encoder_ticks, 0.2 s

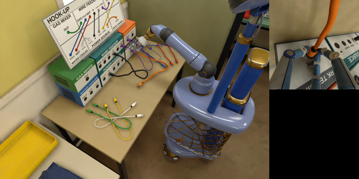R joints 7 65 -42 69 -89 -76 35, 697 -147 869, 50 53 -69, 8 76 64, 15, tips 0 -22 149, 9 10 147, 0 11 144. Torso joints 501. Base. Camera -33 956 1911, 36 -53 -76, -85 -52 -4
2126,2791,1575,2837,1038,1180,2448,15,0,-22,149,9,10,147,0,11,144,501,0,0,2048

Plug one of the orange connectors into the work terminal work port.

2130,2795,1575,2824,1041,1181,2448,1,0,-25,145,7,4,145,-6,14,145,501,0,0,2048
